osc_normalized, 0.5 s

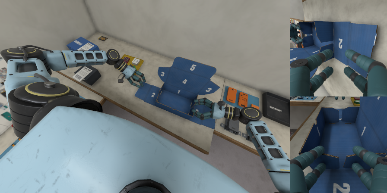R 424 -135 61, -7 88 -46, 100 8 0, 49, tips 19 -33 131, 19 33 131, -19 34 131, -19 -33 131. L 405 223 89, 6 -76 -65, -5 64 -76, 21, tips 19 19 131, 19 -18 131, -19 -18 130, -19 18 130. Base. Head 29 63. Camera 103 31 599, 40 22 -89, 48 -88 0

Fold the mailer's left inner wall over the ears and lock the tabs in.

[0.000, 0.002, 0.001, 0.000, 0.000, 0.000, -0.23, 0.000, 0.000, 0.000, 0.000, 0.000, 0.000, 0.000, 0.000, 0.000, 0.000, 0.000, 0.000, -0.013, 0.126, -0.249, 0.000, 0.000, 0.000, 0.57, 0.000, 0.000, 0.000, 0.000, 0.000, 0.000, 0.000, 0.000, 0.000, 0.000, 0.000, 0.000, 0.000, 0.000, 0.000, 0.000, 0.000]
